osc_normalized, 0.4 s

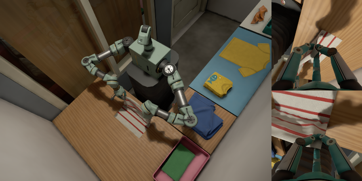R 368 -23 921, 1 26 -97, -31 -92 -25, 0, tips 0 -5 147, 6 2 149, -9 6 148. L 359 251 921, 5 -8 -100, 52 86 -4, 0, tips 0 4 148, 9 -8 147, -5 -4 148. Base. Camera 584 613 2204, -23 -42 -88, -68 72 -16

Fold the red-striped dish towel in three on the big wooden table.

[0.113, 0.005, -0.039, -0.012, 0.154, 0.000, 0.35, 0.000, 0.000, 0.000, 0.000, 0.000, 0.000, 0.000, 0.000, 0.000, 0.113, 0.003, -0.032, -0.009, 0.154, 0.000, 0.39, 0.000, 0.000, 0.000, 0.000, 0.000, 0.000, 0.000, 0.000, 0.000, 0.000, 0.000, 0.000]
